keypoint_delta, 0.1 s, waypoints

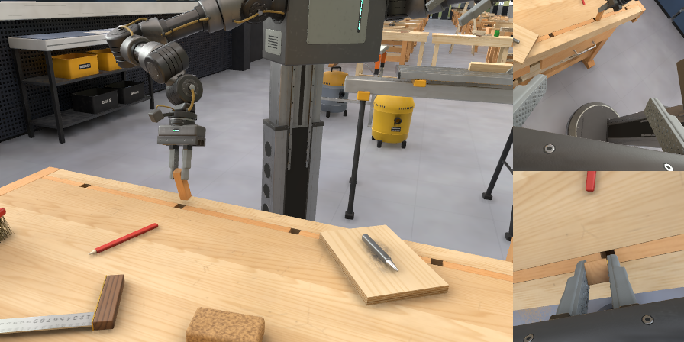R -180 404 942, -3 91 -42, -92 14 38, 21. L 456 21 1069, -77 63 -10, -31 -23 92, 110. Camera 485, 1 38 92, 100 -2 0

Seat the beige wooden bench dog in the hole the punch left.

R493505490481503508520497492 L500501500
